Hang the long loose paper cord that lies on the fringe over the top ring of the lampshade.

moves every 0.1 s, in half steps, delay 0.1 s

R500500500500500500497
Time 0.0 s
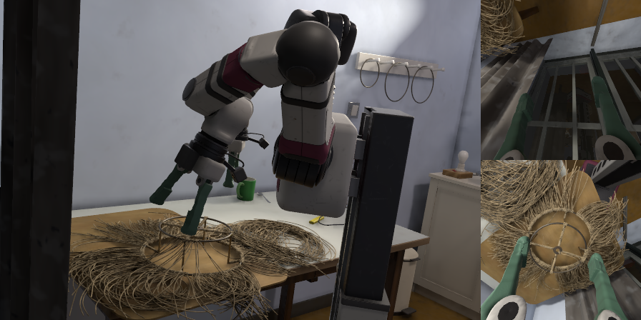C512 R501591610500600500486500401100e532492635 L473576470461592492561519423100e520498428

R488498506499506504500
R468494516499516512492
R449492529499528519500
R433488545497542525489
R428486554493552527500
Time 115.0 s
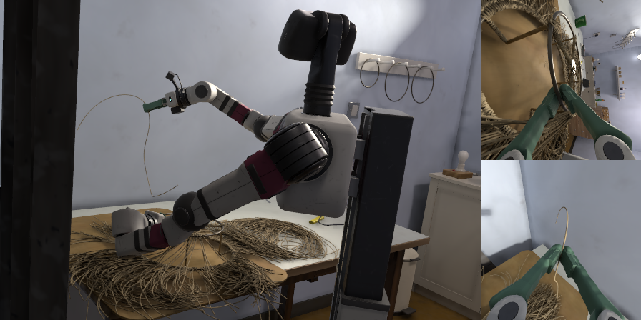C512 R422551679410536523528509595000e525554657 L464629595547536580517407532000e480587516

hold
hold
hold
hold
hold
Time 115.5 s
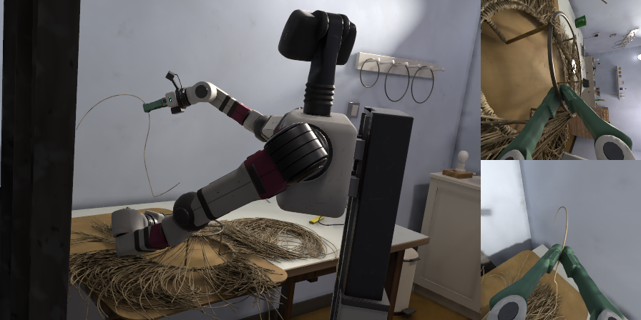C512 R422551679410536523528509595000e525554657 L464629595547536580517407532000e480587516

hold
hold
hold
hold
hold
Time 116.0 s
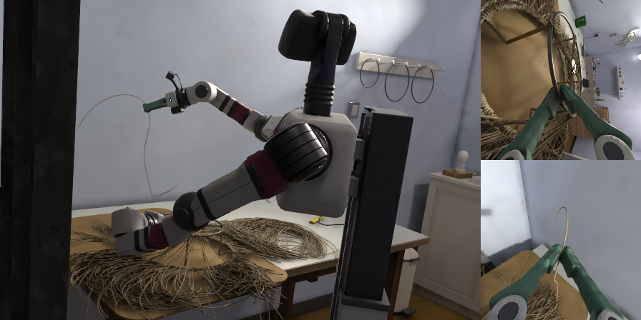C512 R422551679410536523528509595000e525554657 L464629595547536580517407532000e480587516

hold
hold
hold
hold
hold
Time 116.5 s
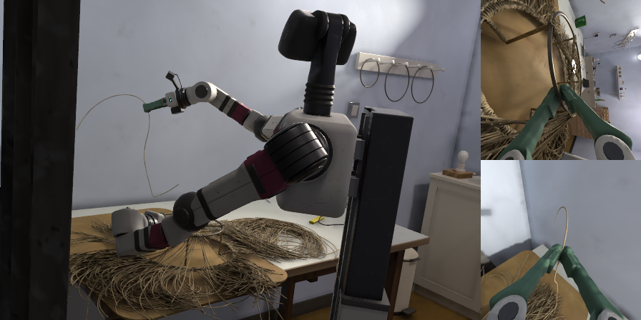C512 R422551679410536523528509595000e525554657 L464629595547536580517407532000e480587516

hold
hold
R514496498513488502500 L500498500500500500528
R528494496528474503500
R535494496530470502500
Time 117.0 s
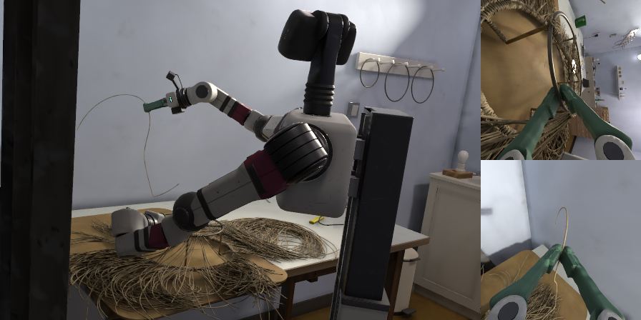C512 R423551679409535521525506597000e527554657 L463629595547536580517407532000e480586516

R536494494530470502500
R532494494532470504500
R529494494532472504500
R531496495530472502500
R532496494530470502500 L498500496
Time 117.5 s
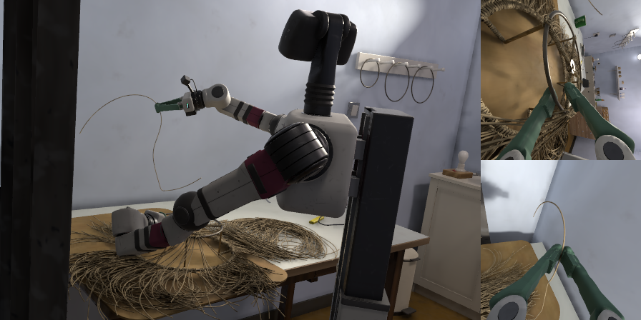C512 R432550678404529505497476597000e539552659 L464629595547536580517407532019e480586516

R532496494532470504500 L490494483
R533498492533470502500 L480484466
R534502490531470498500 L474480451
R533506489529470494500 L473476446503500502500
R531514488529470491500 L479468440506498509500
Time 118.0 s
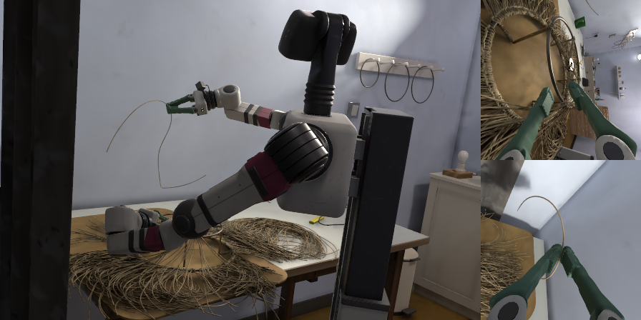C512 R442549676406530486472449581000e546548660 L460626589547536580517407532028e481590511

R531520488529470487500 L486462435508496516500
R534522488527472483500 L492460432510496520500
R535522486527472483500 L496460435512498521500
R535524486527472483500 L497466446510498517500
R534524488527472483500 L498476462508500513500
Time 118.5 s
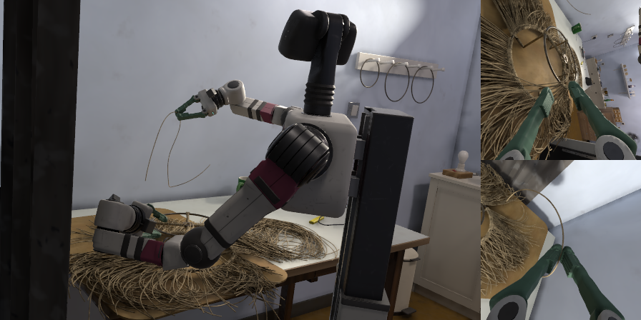C512 R451555673416547471445436554000e546545660 L456616571538537585531409526028e488601499

R533524489526472482500 L498488479505500506500
R531524491526472482500
R531524491527474483500
R530520490525476483500
R520512493514484491500
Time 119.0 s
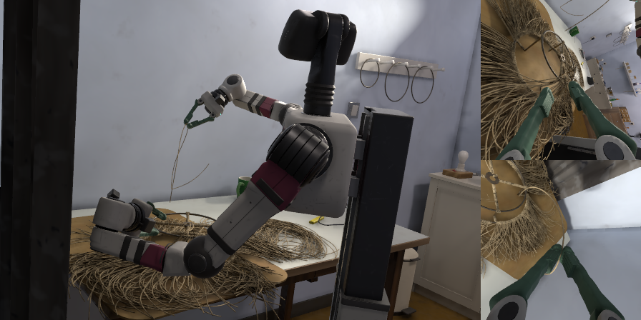C512 R459561670434567466425436519000e545542660 L455613565535536586536410523028e490603495

hold
hold
R500500500500500497500
hold
hold
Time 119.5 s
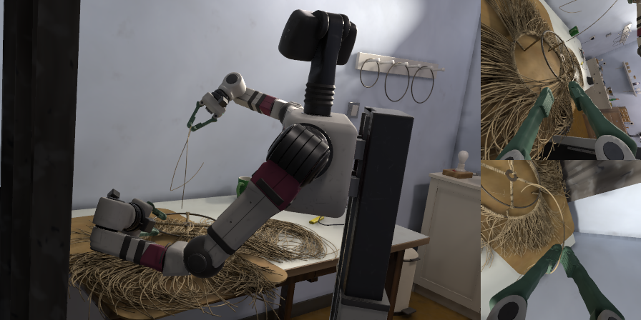C512 R462563669440572466421439510000e544542660 L456613566536536586536410523028e490603495

hold
R501498498
hold
hold
hold
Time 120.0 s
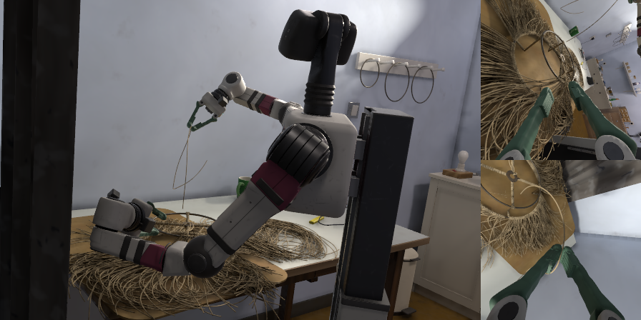C512 R462563669440572466421439510000e544542660 L455613565536536586536410523028e490603495

hold
hold
hold
hold
hold
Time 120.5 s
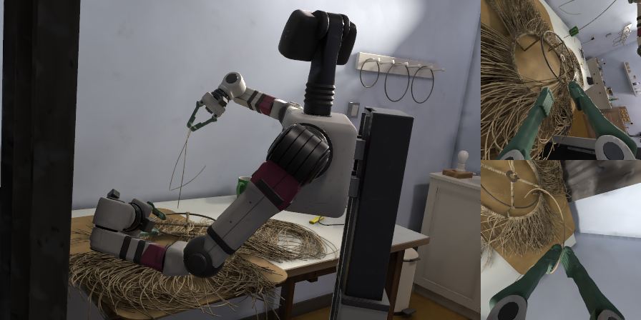C512 R462563669440572466421439510000e544542660 L455613565536536586536410523028e490603495

hold
hold
hold
hold
hold
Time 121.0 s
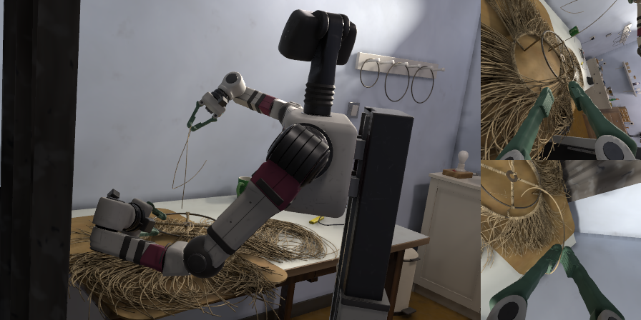C512 R462563669440572466421439510000e544542660 L455613565536536586536410523028e490603495

hold
hold
hold
hold
hold
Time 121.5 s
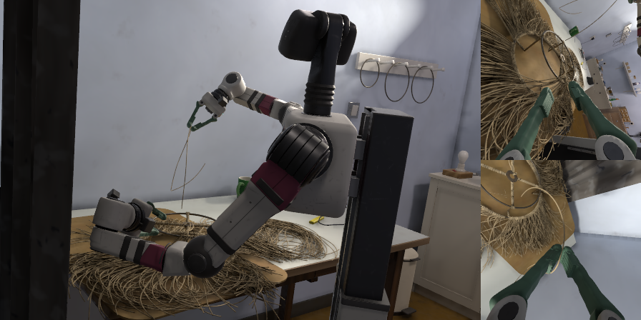C512 R462563669440572466421439510000e544542660 L455613565536536586536410523028e490603495

hold
hold
hold
hold
hold
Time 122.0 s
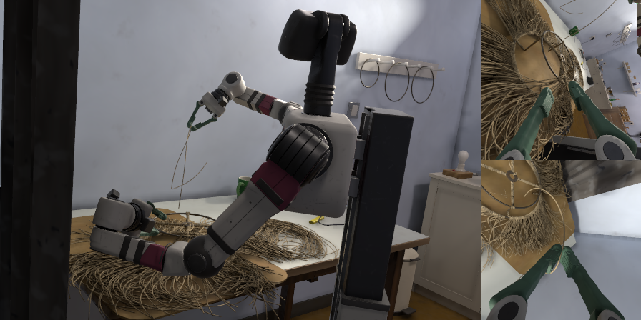C512 R462563669440572466421439510000e544542660 L455613565536536586536410523028e490603495

hold
hold
hold
hold
hold
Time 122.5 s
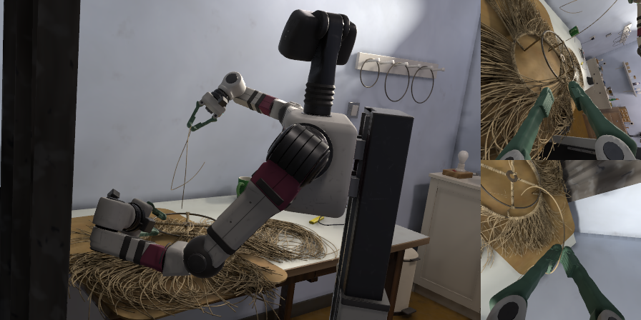C512 R462563669440572466421439510000e544542660 L455613565536536586536410523028e490603495

hold
hold
hold
hold
hold
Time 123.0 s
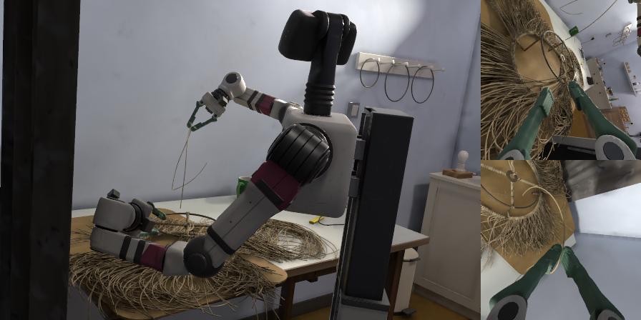C512 R462563669440572466421439510000e544542660 L455613565536536586536410523028e490603495

hold
hold
hold
hold
hold
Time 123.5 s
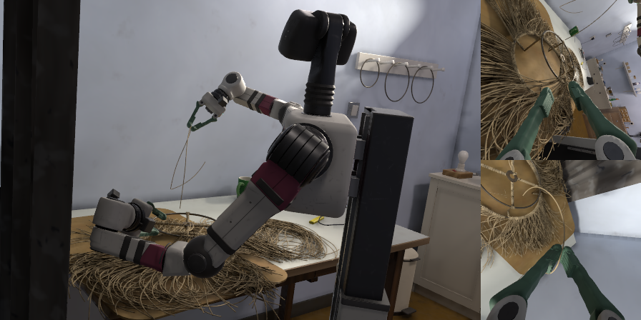C512 R462563669440572466421439510000e544542660 L455613565536536586536410523028e490603495

hold
hold
hold
hold
hold
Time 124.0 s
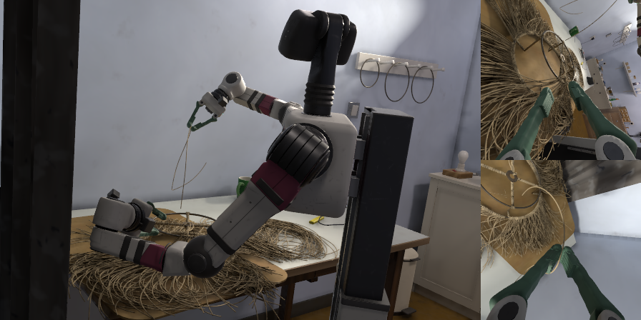C512 R462563669440572466421439510000e544542660 L455613565536536586536410523028e490603495

hold
hold
hold
hold
hold
hold
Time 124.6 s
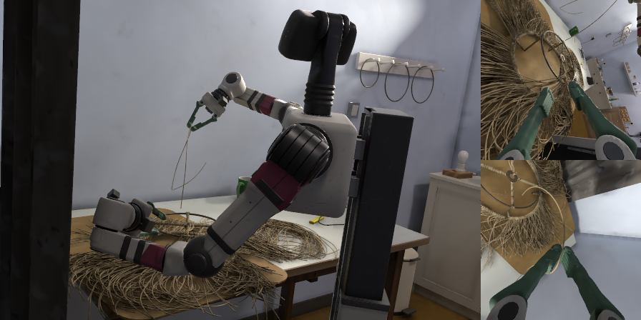C512 R462563669440572466421439510000e544542660 L455613565536536586536410523028e490603495

hold
hold
hold
hold
hold
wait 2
